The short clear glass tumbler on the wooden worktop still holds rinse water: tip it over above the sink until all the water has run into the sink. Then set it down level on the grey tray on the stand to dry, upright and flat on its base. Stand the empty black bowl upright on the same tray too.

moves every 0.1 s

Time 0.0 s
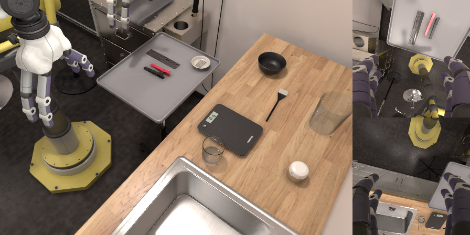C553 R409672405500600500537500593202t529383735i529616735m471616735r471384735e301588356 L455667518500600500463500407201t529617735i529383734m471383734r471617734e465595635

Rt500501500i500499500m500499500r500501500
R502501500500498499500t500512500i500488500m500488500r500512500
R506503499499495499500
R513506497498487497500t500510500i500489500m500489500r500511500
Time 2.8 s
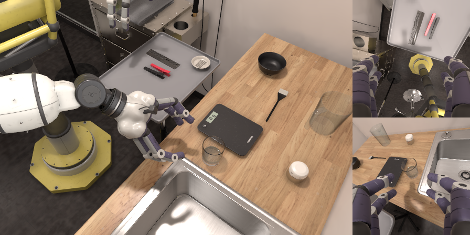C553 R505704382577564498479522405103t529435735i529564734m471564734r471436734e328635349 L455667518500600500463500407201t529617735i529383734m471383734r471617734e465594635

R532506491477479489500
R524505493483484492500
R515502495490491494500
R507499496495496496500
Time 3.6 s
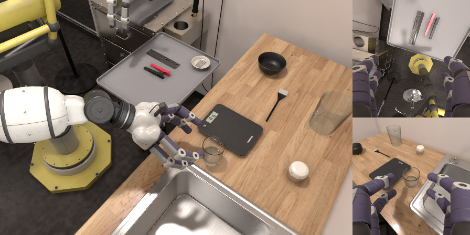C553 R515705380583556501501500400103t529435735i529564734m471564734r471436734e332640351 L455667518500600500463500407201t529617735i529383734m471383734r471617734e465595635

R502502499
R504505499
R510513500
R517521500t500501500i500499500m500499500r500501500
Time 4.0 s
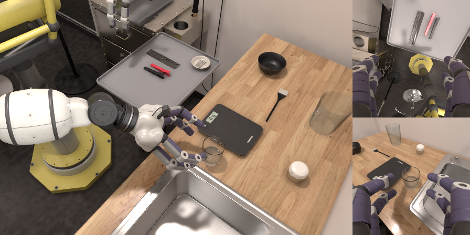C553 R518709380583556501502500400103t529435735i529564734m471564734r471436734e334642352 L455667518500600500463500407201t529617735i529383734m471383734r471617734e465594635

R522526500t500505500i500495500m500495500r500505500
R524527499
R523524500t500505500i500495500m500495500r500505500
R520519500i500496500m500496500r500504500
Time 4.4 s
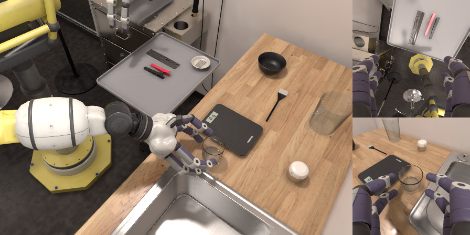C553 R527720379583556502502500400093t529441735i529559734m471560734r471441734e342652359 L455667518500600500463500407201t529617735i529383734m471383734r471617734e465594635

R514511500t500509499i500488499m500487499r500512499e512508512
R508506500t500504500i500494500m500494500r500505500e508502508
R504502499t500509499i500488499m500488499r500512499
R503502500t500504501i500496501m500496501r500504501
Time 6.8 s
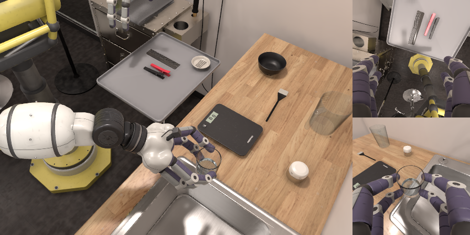C553 R523708356582557497495502400068t529452734i529545734m471538734r471459734e337648354 L455667518500600500463500407201t529617735i529383734m471383734r471617734e465595636

R480497440506507501500
R481500444507507501500
R484500452506506502500
R489499467504504501500
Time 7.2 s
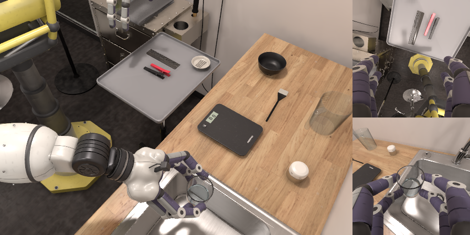C553 R515708333580560496486511402068t529452734i529545734m471538734r471459734e330652348 L455667518500600500463500407201t529617735i529383734m471383734r471617734e465595636

R494499481502503500500
R497500491501502500500
hold
hold
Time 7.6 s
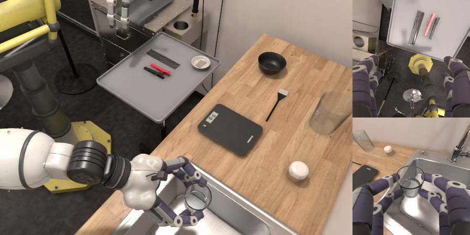C553 R514708330580560496485513402068t529452734i529545734m471538734r471459734e329654347 L455667518500600500463500407201t529617735i529383734m471383734r471617734e465595635

hold
hold
R500498499502502501500
R500498499506505502500
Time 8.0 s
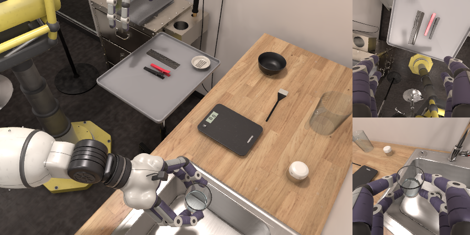C553 R514708329579561495482515403068t529452734i529545734m471538734r471459734e330653347 L455667518500600500463500407201t529617735i529383734m471383734r471617734e465595635

R501498500513510504500
R501498500519516506500
R502497501522519507500
R501497500523521507500
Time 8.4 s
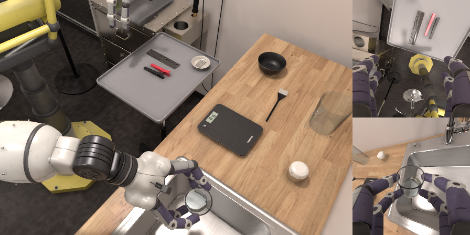C553 R514707330572569497458540419068t529452734i529545734m471538734r471459734e336651352 L455667518500600500463500407201t529617735i529383734m471383734r471617734e465594635

R501498500522522507500
R501499500522523506500
R502499500521523504500
R501498499519521503500
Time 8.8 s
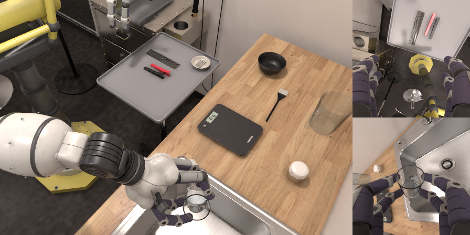C553 R514708330566575499432558455068t529452734i529545734m471538734r471459734e344650361 L455667518500600500463500407201t529617735i529383734m471383734r471617734e465594635

R500498499517519501500
R500499500515518499500
R500500500514517498500
R499499500514516497500e492495491
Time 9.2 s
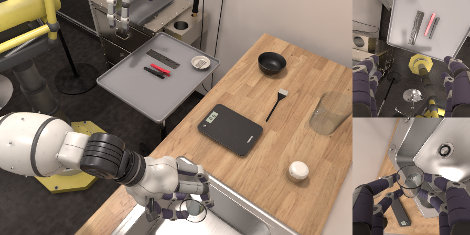C553 R514708329566575499425566490068t530452734i529545734m471538734r471459734e345649362 L455667518500600500463500407201t529617735i529383734m471383734r471617734e465595635

R499499500514515496500
R498499500515515495500
R498500499515513494500
R498501500515512493500
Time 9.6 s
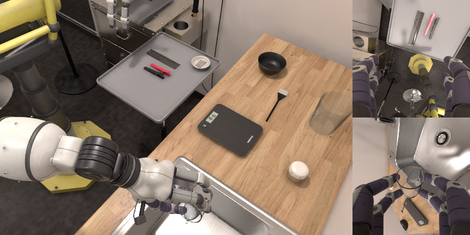C553 R514707329572570499432570522068t530452734i529545734m471538734r471459734e340648357 L455667518500600500463500407201t529617735i529383734m471383734r471617734e465595636

R498502500515511491500
R497501500515511490500
R497501499516511490500
R498500500517510490500
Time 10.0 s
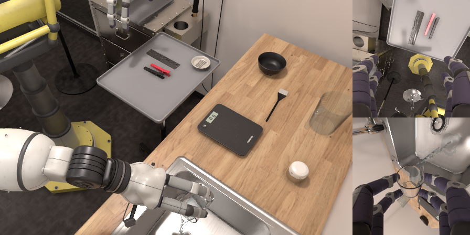C553 R514708329581559500449570550068t530452734i529545734m471538734r471459734e331651348 L455667518500600500463500407201t529617735i529383734m471383734r471617734e465595636

R498502500519510490500
R498502499521511489500
R497502500521510489500
R498502500519509490500
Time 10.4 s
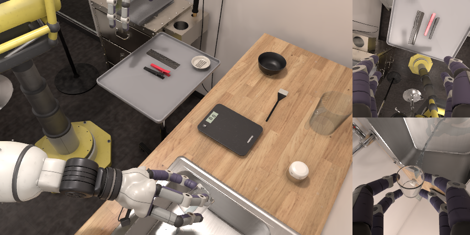C553 R514708329589545502469557576068t530452734i529545734m471538734r471459734e323655342 L455667518500600500463500407201t529617735i529383734m471383734r471617734e465595636

R499500500513506493500
R499500501507503497500
R499500502503501499500
hold
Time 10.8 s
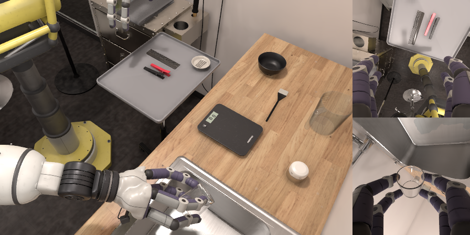C553 R514708329591541502476550583068t530452734i529545734m471538734r471459734e321656340 L455667518500600500463500407201t529617735i529383734m471383734r471617734e465595635

hold
hold
hold
R498498504498498501500 L506501499500498500500t500494500i500506500m500506500r500494500
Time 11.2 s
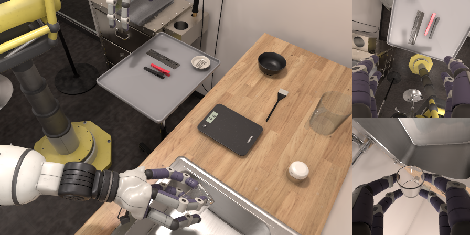C553 R513708330591541502475551583068t530452734i529545734m471538734r471459734e321657340 L455667518500600500464500407201t529617735i529383734m471383734r471617734e465595635

R496496510494496503500 L515504498499495499500t500488500i500512500m500512500r500488500
R492492520486491508500 L531508497499489498500t500489500i500512500m500512500r500488500
R489487531478487511500 L545511497498484497500t500491500i500511500m500511500r500489500
R486485539474485514500 L555513495498481496500t500494500i500511500m500511500r500489500
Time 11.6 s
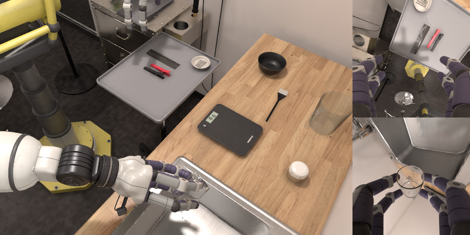C553 R509705339586552503458565563068t530452734i529545734m471538734r471459734e320648341 L471671516502600498482499402178t529603735i529399735m471399735r471601735e466597635

R484485544472482515500 L561515494497479495500t500495500i500511500m500511500r500489500
R482486547471479513500 L562515493497478494500t500494500i500511500m500511500r500489500
R480488548473477509500 L561515494497479494500t500493500i500511500m500511500r500489500
R477489552476474505500 L560515493497479493500t500492500i500511500m500511500r500489500
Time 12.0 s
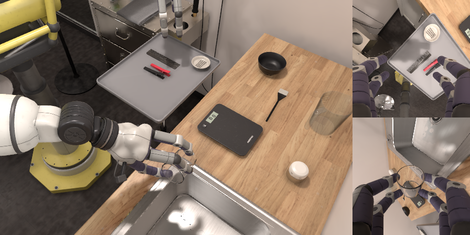C553 R501700360576565503435575515068t530452734i529545734m471538734r471459734e321631345 L498678514507600497514496401156t529594735i529413735m471413735r471587735e469598633

R475489556477470502500e489487496 L561516493496479493500t500492500i500511500m500511500r500489500e508500492
R475491557478469502500 L560517493496480493500t500491500i500511500m500511500r500488500e509502492
R475489559478468501500 L562518494495479493500t500491500i500512500m500512500r500488500
R475491559479468501500 L561518494495479494500t500491500i500512500m500512500r500488500
